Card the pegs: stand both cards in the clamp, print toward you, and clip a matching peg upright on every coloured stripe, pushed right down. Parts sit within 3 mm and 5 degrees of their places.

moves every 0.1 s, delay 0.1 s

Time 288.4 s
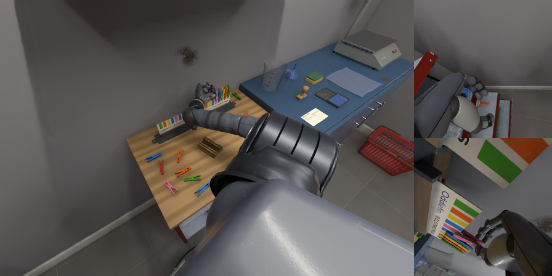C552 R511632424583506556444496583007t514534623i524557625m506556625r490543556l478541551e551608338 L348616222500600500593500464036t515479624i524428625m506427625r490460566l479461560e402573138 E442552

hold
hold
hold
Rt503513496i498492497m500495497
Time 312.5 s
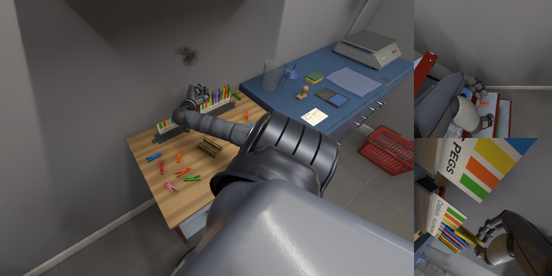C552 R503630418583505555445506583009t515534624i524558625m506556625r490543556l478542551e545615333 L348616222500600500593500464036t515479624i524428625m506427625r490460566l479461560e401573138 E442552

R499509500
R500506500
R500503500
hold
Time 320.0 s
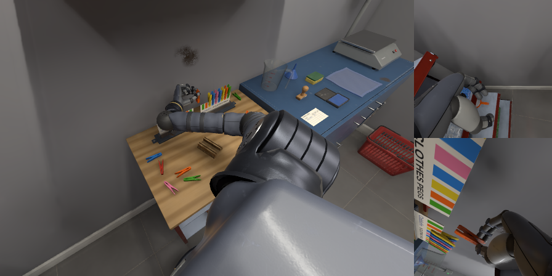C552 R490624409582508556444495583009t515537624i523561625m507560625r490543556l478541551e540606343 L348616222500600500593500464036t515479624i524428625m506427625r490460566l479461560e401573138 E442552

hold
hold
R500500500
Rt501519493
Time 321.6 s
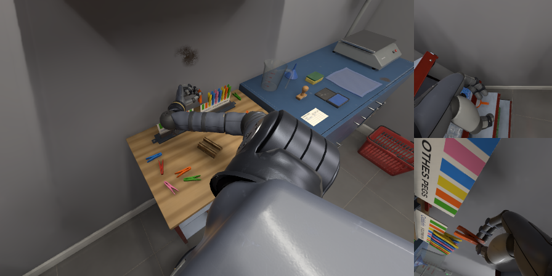C552 R492625411582506556444497583007t514538623i524560624m507560625r490543556l478541551e541606343 L348616222500600500593500464036t515479624i524428625m506427625r490460566l479461560e402573138 E442552

R506501502498500498500t503519493i498490497m499490496
R504500501499500498500m499490495
R502500500
R501500500
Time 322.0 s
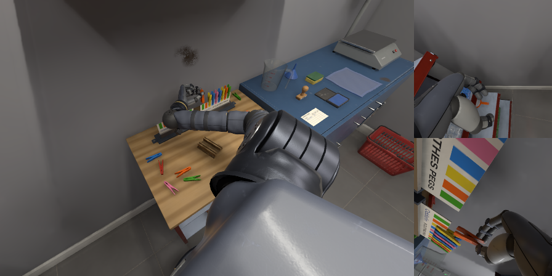C552 R494625412583505556444501583008t514536624i524559625m507560625r490543556l478541551e542605344 L348616222500600500593500464036t515479624i524428625m506427625r490460566l479461560e401573138 E442552

Rt503522491
hold
hold
R507505506
R512509511
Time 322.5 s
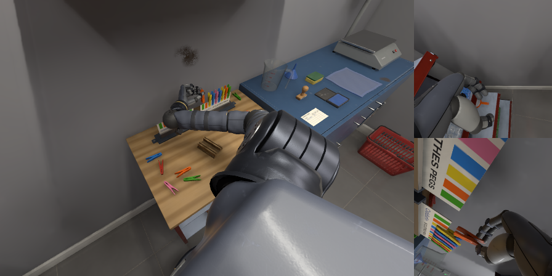C552 R494625412583505556444501583008t514536624i524559625m506560625r490543556l478541551e543605344 L348616222500600500593500464036t515479624i524428625m506427625r490460566l479461560e401573138 E442552

R511511510500500501500
R507511506
R503512502
R500511499
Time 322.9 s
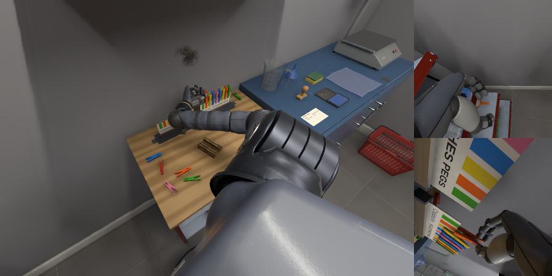C552 R498630416583506556444501583008t514536624i524559625m506560625r490543556l478541551e544604343 L348616222500600500593500464036t515479624i524428625m506427625r490460566l479461560e401573138 E442552

R499509499
R500506500t504522491
hold
hold
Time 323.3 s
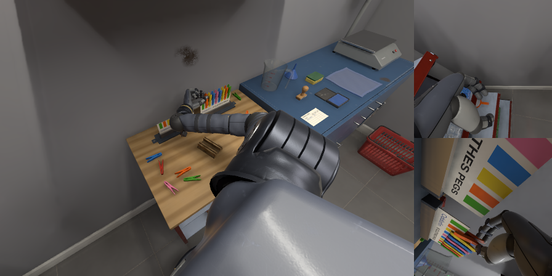C552 R499634416583506556444501583008t514536624i524559625m506560625r490543556l478541551e544606342 L348616222500600500593500464036t515479624i524428625m506427625r490460566l479461560e402573138 E442552

R500500500
hold
Rt504519493i498491496m499491496
Rt503515495i498493497m499493497
R500499500t503512496i498494498m500495498
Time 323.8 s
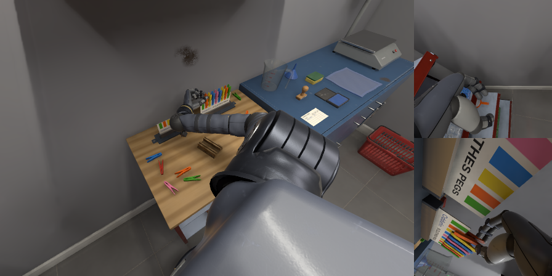C552 R499634416583506556444501583009t515536624i524560625m506560625r490543556l478541551e544606342 L348616222500600500593500464036t515479624i524428625m506427625r490460566l479461560e401573138 E442552

R500501500t502511497i499494498
R500503500t501510497i499495498m500495498
R500504500
R500503500t501511497i499496499m499495498
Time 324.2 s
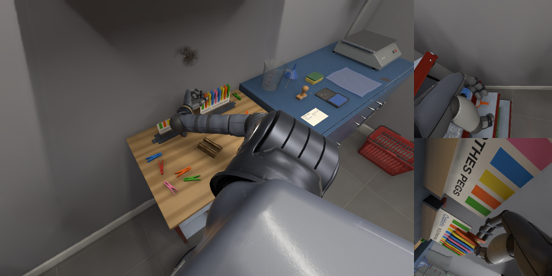C552 R498635416583506556444501583013t515533625i523561625m507561626r490543556l478541551e543606342 L348616222500600500593500464036t515479624i524428625m506427625r490460566l479461560e401573138 E442552

R500502500t501510497
Ri500496499
hold
hold
Rt501505499i500498500m500497499
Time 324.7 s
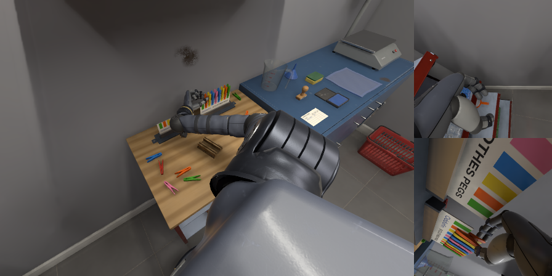C552 R498635416583506556444501583014t515533625i524561625m506562626r490543556l478541551e543607342 L348616222500600500593500464036t515479624i524428625m506427625r490460566l479461560e401573138 E442552

R501500500t500501500i499500500m500499500
Rt500499500i500502500m500502500
R499498499t500498500i500503500m500503500
R491493494t500496500i500504500m500504500
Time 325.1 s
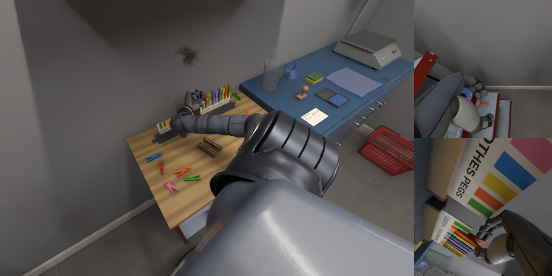C552 R499635416583506556444501583017t514531625i523563625m506563626r490543556l478541551e543607342 L348616222500600500593500464036t515479624i524428625m506427625r490460566l479461560e401573138 E442552

R485487487t500491499i500508500m500507499r500499502l500499502
R493482476498500503500t501490499i500509500m500508499r500497503l501497503
R504480466495500508500i500506500r500498506l500498505
R511485466488500518500t500497500m500503500r500499504l500499503
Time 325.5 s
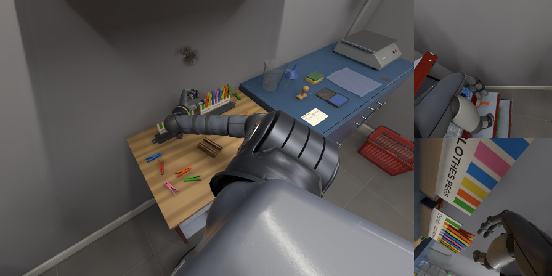C552 R495629408582510556444501583034t515522624i523571625m506571625r490541558l479539553e544607342 L348616222500600500593500464036t515479624i524428625m506427625r490460566l479461560e402573138 E442552

R513492470481500527500l500500502e533486499
R513496474478500532500r500500502l501500502
R512499476477500533500r500500502
R512502477477499532500r500500502l501500502e542492479
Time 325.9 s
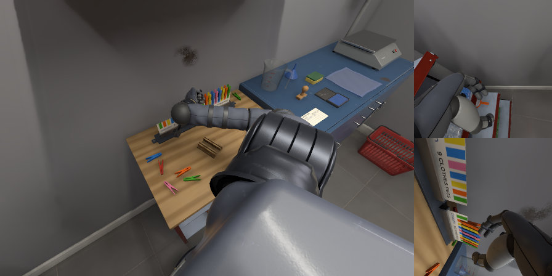C552 R500628395568556547443500582037t515521624i523572625m506573625r490540562l478539557e558601341 L348616222500600500593500464036t515479624i524428625m506427625r490460566l479461560e401573138 E442552

R513504477477498531500r500500502l500500502e541502467
R515507474477497531500r500500502
R517509471477496531500r500500502
R520513465477494528500
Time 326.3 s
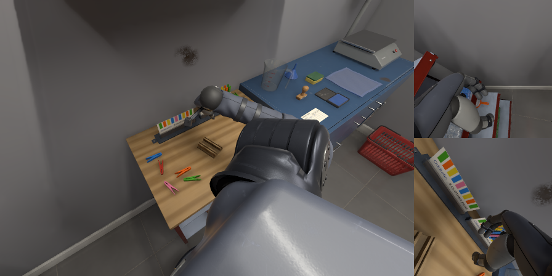C552 R504632382530593522439501579037t515521624i523572625m506573625r490540565l478539559e576601326 L348616222500600500593500464036t515479624i524428625m506427625r490460566l479461560e401573138 E442552

R523517457479492525500
R524519449485491518500
R523521444491490510500
R522524442495493504500e514493431
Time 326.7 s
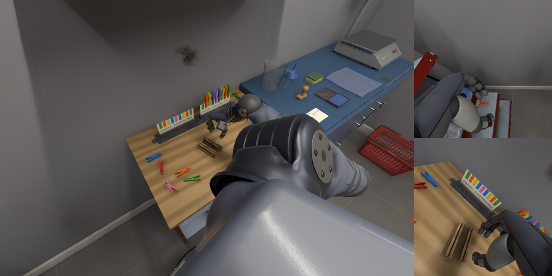C552 R512640361497600498429500570037t515521624i523572625m506573625r490540566l478539559e589605297 L348616222500600500593500464036t515479624i524428625m506427625r490460566l479461560e401573138 E442552

R522526443e504494426
R518529450e499492434
R514531461
R508528477
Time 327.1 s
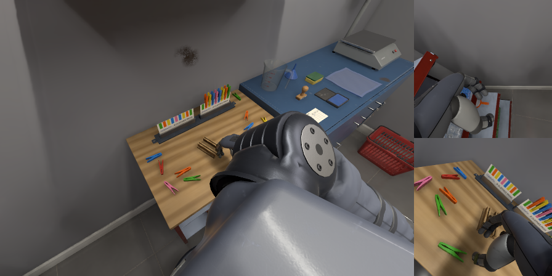C552 R521652338495600495426500567037t515521624i523572625m506573625r490540566l478539559e592601267 L348616223500600500593500464036t515479624i524428625m506427625r490460566l479461560e401573139 E442552

R504522490
R501513498
R500505500
hold
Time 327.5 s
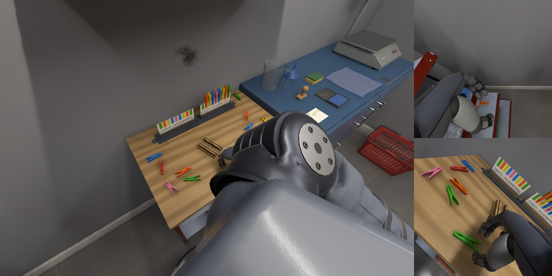C552 R523660333495600495426500567037t515521624i523572625m506573625r490540566l478539559e591600258 L348616222500600500593500464036t515479624i524428625m506427625r490460566l479461560e401573138 E442552

hold
hold
hold
R500506501t500505500i500496500m500496500
R500512501
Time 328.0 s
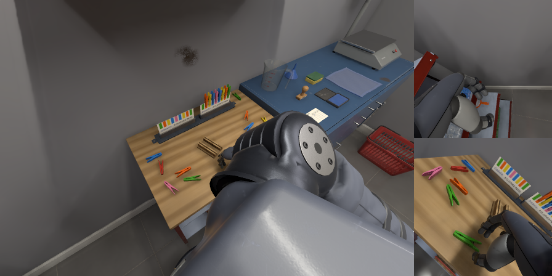C552 R523660334495600495426500567037t515521624i523572625m506573625r490540566l478539559e591600259 L348616222500600500593500464036t515479624i524428625m506427625r490460566l479461560e401573138 E442552

R500511500501500500500t500505500i500496500m500496500
R500508499t500505500i500496500m500496500
R500504500t500504500i500496500m500496500
Rt500504500i500496500m500496500
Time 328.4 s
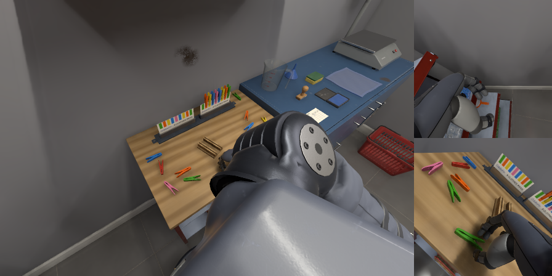C552 R523664334495600495426500567026t515527624i523568625m506568625r490540566l478539559e590602258 L348616222500600500593500464036t515479624i524428625m506427625r490460566l479461560e401573138 E442552

Rt500504500i500496500m500496500
Rt500504500i500496500m500496500
R500500500t500504500i500496500m500495500
Rt500499500i500495500m501500500
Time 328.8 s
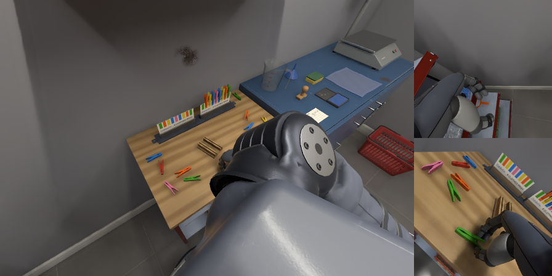C552 R523665334495600495426500567017t515531625i523563625m506563625r490540566l478539559e590602258 L348616222500600500593500464036t515479624i524428625m506427625r490460566l479461560e401573138 E442552

Rt500506498i500498499m500498499
R500499500t502517494i499494498m500494497r500500498l501501498
R499487502t503527490i498491496m499488495r500500497
R496473507t503528489i498488495m499487494l501501497
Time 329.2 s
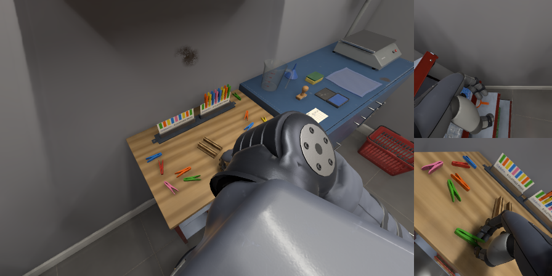C552 R523665334495600495426500567015t515532624i524561625m506562625r490540565l479539559e590602258 L348616222500600500593500464036t515479624i524428625m506427625r490460566l479461560e401573138 E442552

R488465521499500500500t503526490i498487495r500500497
R480462535500502500500i498486495r500500497l500500498
R474465546502505498500l500500498
R471470551505508494500r500500497l500500498
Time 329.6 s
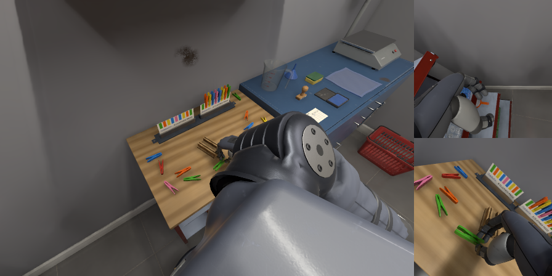C552 R518650343495600496427500568009t515537623i523560625m506560624r490540562l479540556e591604270 L348616223500600500593500464036t515479624i524428625m506427625r490460566l479461560e401573139 E442552

R469473551511509488500
R468476547517509482500r500501497l500501498e463520570
R470478542521508477500
R473480538523507473500
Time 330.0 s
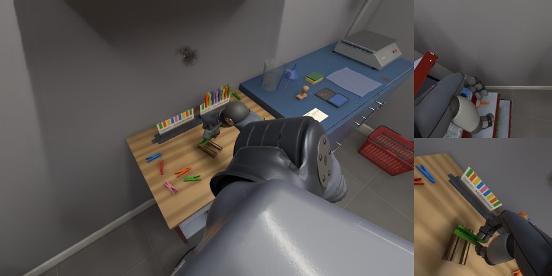C552 R505639365513599510436500577009t515537623i523560625m506560624r490541559l479540553e579615300 L348616222500600500593500464036t515479624i524428625m506427625r490460566l479461560e401573138 E442552

R476484534524505471500r499501498l500501498
R478486531525504470500
R479488528525503469500
R480490527524502469500
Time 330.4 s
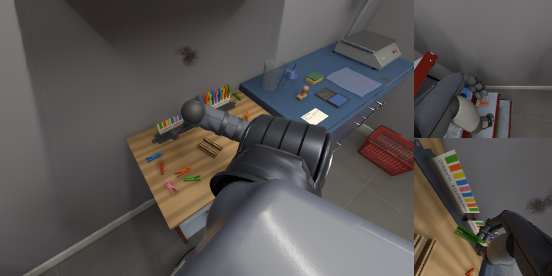C552 R496630381553575539443498582009t515537623i523560625m506560624r490542556l478542551e561613327 L348616222500600500593500464036t515479624i524428625m506427625r490460566l479461560e401573138 E442552

R481492528523502469500
R482493529522502470500
R485495533517501476500
R488498535511500484500
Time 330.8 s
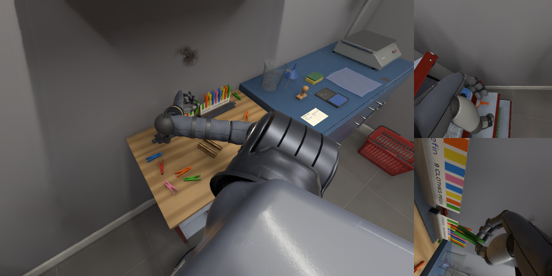C552 R489624395580525554445495583009t515537623i523560625m506560624r490542556l478542551e542611338 L348616222500600500593500464036t515479624i524428625m506427625r490460566l479461560e402573138 E442552

R495503529506499492500
R500507520
R502506510t502522491r500501500
hold
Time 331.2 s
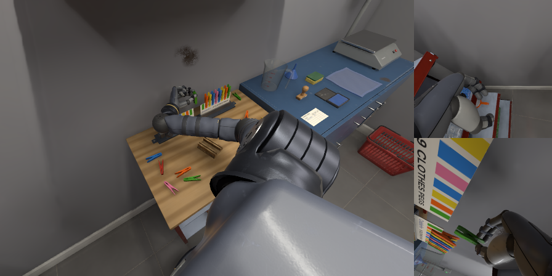C552 R486624407583506556444495583009t515537623i523560625m506560624r490542556l478542551e536610340 L348616222500600500593500464036t515479624i524428625m506427625r490460566l479461560e402573138 E442552

hold
hold
hold
R507502502
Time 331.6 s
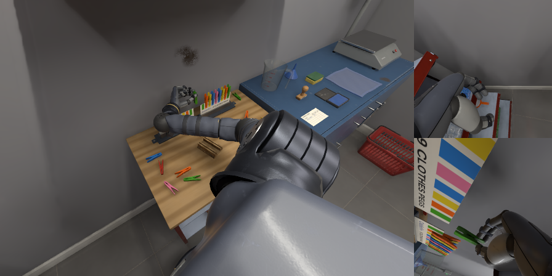C552 R486625408582507556444495583008t514536623i523560625m506560624r490543556l478542551e536610340 L348616222500600500593500464036t515479624i524428625m506427625r490460566l479461560e402573138 E442552

R515505504499500499500
R518507507
R516507509
R512509508
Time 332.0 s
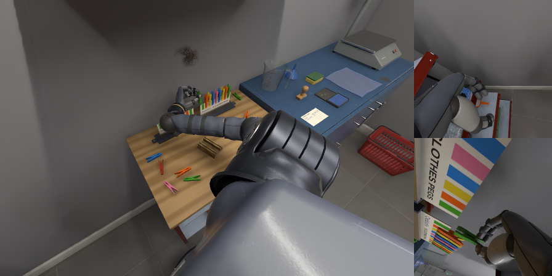C552 R492627411582506556444496583008t514537623i523560625m506560624r490543556l478542551e540609340 L348616222500600500593500464036t515479624i524428625m506427625r490460566l479461560e401573138 E442552

R507512505
R502512502
R500511500
R500508499
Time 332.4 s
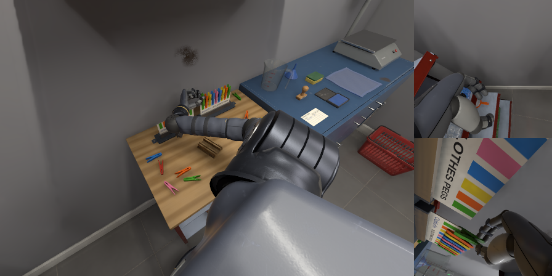C552 R495632412582506556444496583008t514537623i523560625m506560624r490543556l478542551e542609340 L348616222500600500593500464036t515479624i524428625m506427625r490460566l479461560e401573138 E442552

R500506500
R500503500
hold
hold
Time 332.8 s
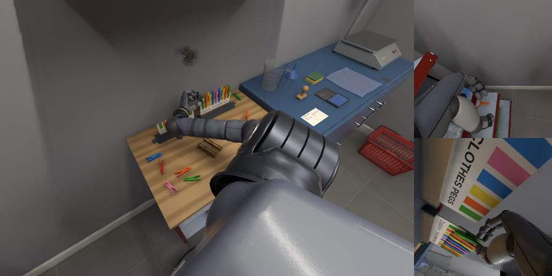C552 R495634412582507556444496583008t514537623i523560625m506560624r490543556l478542551e541610339 L348616222500600500593500464036t515479624i524428625m506427625r490460566l479461560e401573138 E442552

hold
hold
R500499500
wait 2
R501500499t502520492i499488495m500492497
R501500498t502516494i499490496m500494498
R501501499t501513495i499492497m500495498
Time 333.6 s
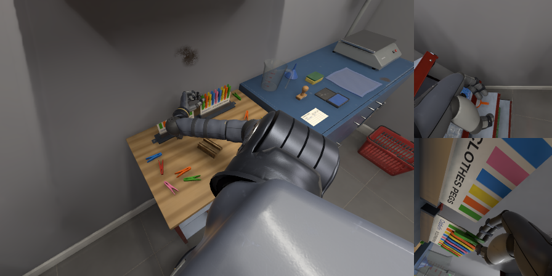C552 R495634412582507556444496583009t514536623i524560625m506560624r490543556l478542551e541610339 L348616222500600500593500464036t515479624i524428625m506427625r490460566l479461560e401573138 E442552

R501502500t501511496m500495498
R500504500t501510497i499493498m500495498
R500504499t501510497m500495498
Ri499493498m500496499
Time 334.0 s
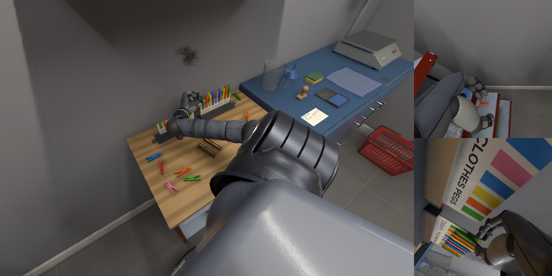C552 R495635412582506556444496583013t515533624i524561625m506562625r490543556l478542551e541611339 L348616222500600500593500464036t515479624i524428625m506427625r490460566l479461560e401573138 E442552

Rt500511497i499494498
R500501500t500510497
hold
Rt500507498i499496499m500497499
R500500500t500502500i500499500m500499500
Rt500499500i500501500m500501500
R500499500t500498500i500502500m500502500
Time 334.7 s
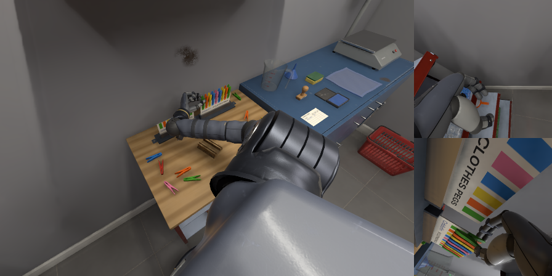C552 R495635412582506556444496583015t515532625i524561625m507562626r490543556l478542551e541611339 L348616222500600500593500464036t515479624i524428625m506427625r490460566l479461560e401573138 E442552

R499498499t500497500i500503500m500504500
R492492494t500496500i500504500m500504500
R485486486t500490500i500510500m500509500r500500503l500498504
R491482472t500492500i500508500r500499504l500499503
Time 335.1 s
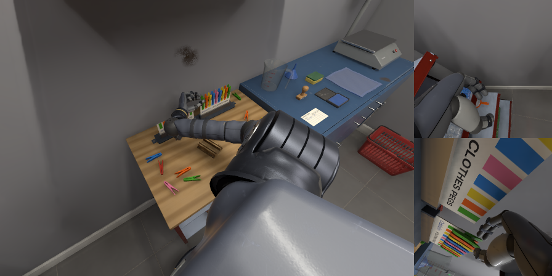C552 R492633410582507556444496583023t515528625i524565625m507567626r490543556l478542551e540611338 L348616222500600500593500464036t515479624i524428625m506427625r490460566l479461560e401573138 E442552

R501483458r500498507l501498506
R505494445r500499504l501500503e512512484
R505507438500501502500r500501503l500500503e508528464
R509515441501503514500r500500502l500500502e510538444
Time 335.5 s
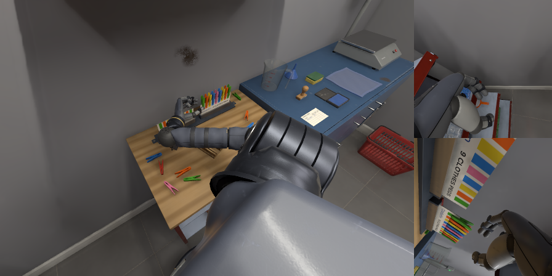C552 R492629390582507557443496582037t515521625i524573625m507573626r490541563l479540556e543614335 L348616222500600500593500464036t515479624i524428625m506427625r490460566l479461560e401573138 E442552

R515517448502504528500r500500502e515538431
R517516457501504536500e517531424
R515515465498503539500r500499501l501500501e519518434
R510514468494501539500r500499501
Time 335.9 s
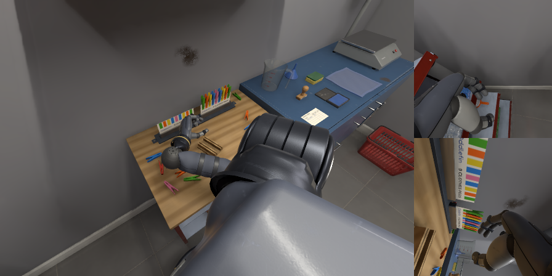C552 R497637369574542553454473585037t515521625i524573625m507573626r490541565l478540558e550629307 L348616222500600500593500464036t515479624i524428625m506427625r490460566l479461560e402573138 E442552

R504514468490499539500
R499514463484499537500r500500501
R496514458480499534500
R494515454477501530500l500499501e522490469
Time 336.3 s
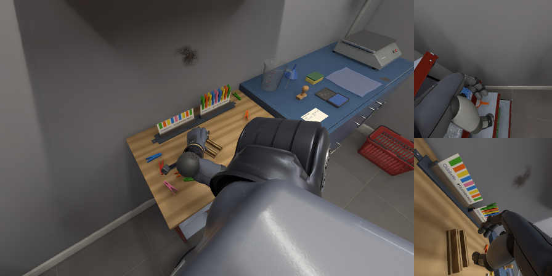C552 R497645353536584540472468591037t515521625i524573625m507573626r490540566l479540559e560629287 L348616222500600500593500464036t515479624i524428625m506427625r490460566l479461560e401573138 E442552

R494517452475502527500e522488475
R494519456476503523500e523486483
R495521463480504518500e520487486
R497522476487503511500
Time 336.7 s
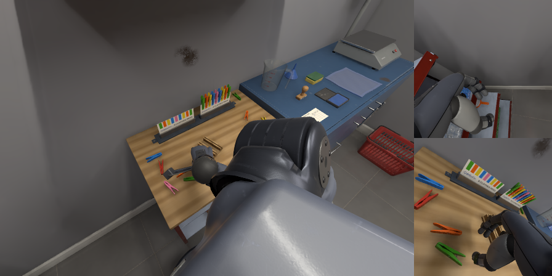C552 R493653332500600507483493598037t515521625i524573625m507573626r490540566l479539560e570624275 L348616222500600500593500464036t515479624i524428625m506427625r490460566l479461560e401573138 E442552

R499520489
R499511497499500501500
hold
hold
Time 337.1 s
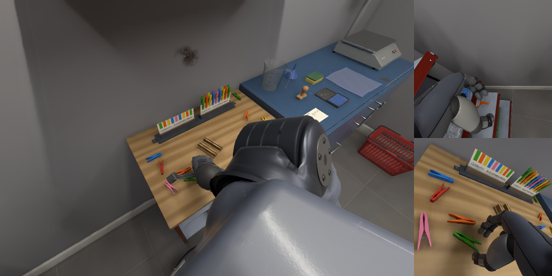C552 R492660327493600499486500599037t515521625i524573625m507573626r490540566l479539560e573621271 L348616222500600500593500464036t515479624i524428625m506427625r490460566l479461560e402573138 E442552

R501500500
R501501500t500505500i500496500m500495500
R500506500t500506500i500495500m500494500e504498508
R500512501i500495500m500494500e505498509
R501512501t500505500i500495500m500494500
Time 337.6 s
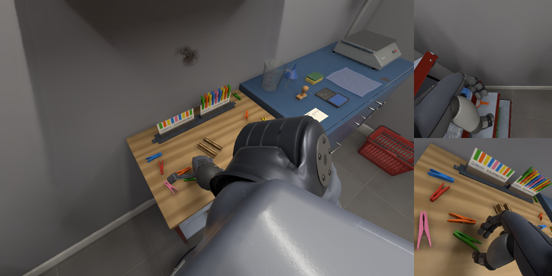C552 R492661327493600499486500599030t515524625i524570625m507570626r490540566l479539560e574621272 L348616222500600500593500464036t515479624i524428625m506427625r490460566l479461560e401573138 E442552

R501508500t500505500i500495500m500494500
R500504500t500505500i500495500m500494500
R500502500t500505500i500495500m500494500
Rt500500499i500495500m500496500
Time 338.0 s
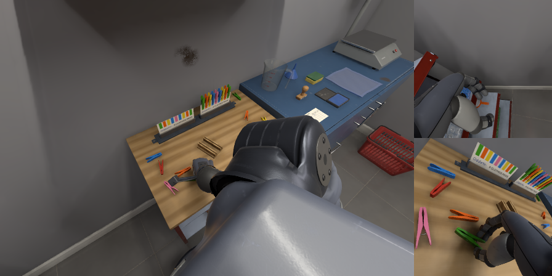C552 R492665327493600499486500599018t515530625i524563625m507563626r490540566l479539560e574621272 L348616222500600500593500464036t515479624i524428625m506427625r490460566l479461560e401573138 E442552

Ri500494500m499499500
Rt501508498i500498499m499496498
Rt502520494i499495497m499491496r500500497l501501498
Rt503530490i498491496m499487494l501500497
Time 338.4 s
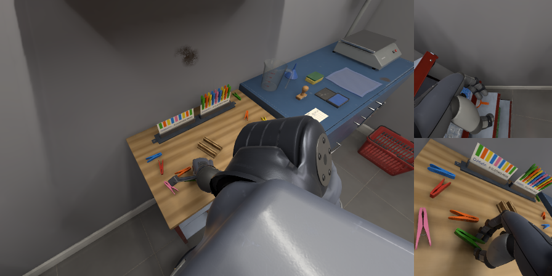C552 R492665327493600500485499599016t515529624i524559626m506560626r490540566l479539560e574621272 L348616222500600500593500464036t515479624i524428625m506427625r490460566l479461560e401573138 E442552

R500498500t503530488i497487495m499486493r500500497l501500497
R499486502t503525490i497486495r500500497l501500497
R497472508t503518493i498487495m500490495r500500497
R491462522501498497500t502512496i499490496m500493497r500500497l500500498e484512531
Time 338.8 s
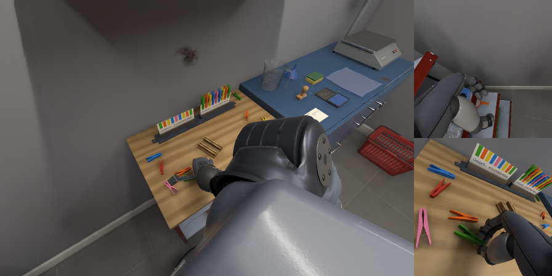C552 R492662327493600499486500599004t515539623i523559625m505557624r490540563l479539556e574621273 L348616222500600500593500464036t515479624i524428625m506427625r490460566l479461560e401573138 E442552

R483459534504494493500r500500497l500500498e471518552
R476464539509487484500i499491497l500500498
R472471538514482476500t503516494m500493497r500501497l500501498
R472476538517482471500l500501498
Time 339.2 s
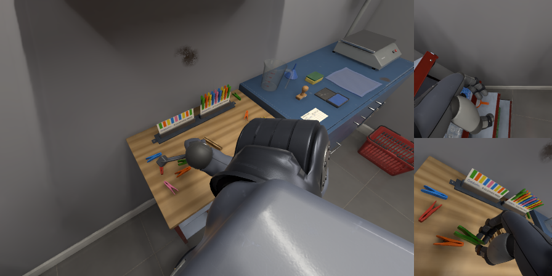C552 R485646340505600506475495597007t514536624i523558624m506557624r490540559l479539554e562627293 L348616222500600500593500464036t515479624i524428625m506427625r490460566l479461560e401573138 E442552

R475480538519484470500
R478482539520486469500
R481483541520490468500t502517493m499492496r499501499l500501499e465489537
R484484543520494468500t503520492i498489496m499491496e464497516
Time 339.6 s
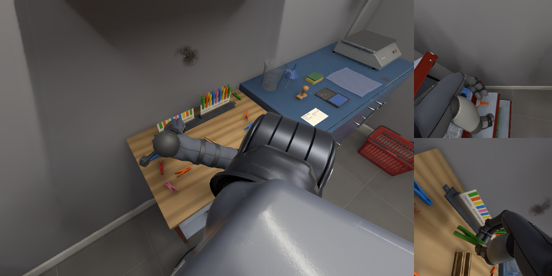C552 R476636358543582538448488585007t515536624i524559625m506557625r490541557l479540552e544625319 L348616222500600500593500464036t515479624i524428625m506427625r490460566l479461560e402573138 E442552

R486485544520497468500t503523490i497488495m499489495r500501499e466505499
R490485543520501467500t503523490i497487495r500502499l500501500e467507493
R494486543519504469500t504524490i497486495m500488495e471499502
R497489544515505476500m500489495
